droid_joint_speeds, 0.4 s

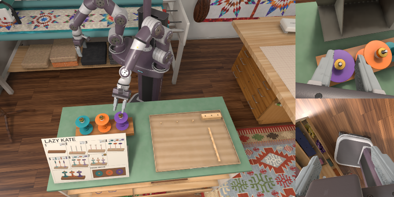R joints 58 -18 49 107 0 43 10, 205 -418 1030, 0 0 -100, -93 -38 0, 94. L joints -10 3 32 101 -61 16 -101, 534 160 1085, 61 14 -78, 24 -97 1, 39. Torso joints 736. Base. Camera 993 588 2021, -53 -28 -80, -50 87 2

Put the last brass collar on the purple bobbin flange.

[0.00, 0.00, 0.00, 0.00, 0.00, 0.00, 0.00, 0.00, -0.15, -0.09, -0.49, 0.24, 0.63, 0.29, -0.55, 0.58, 0.000, 0.000, 0.000, 0.000]
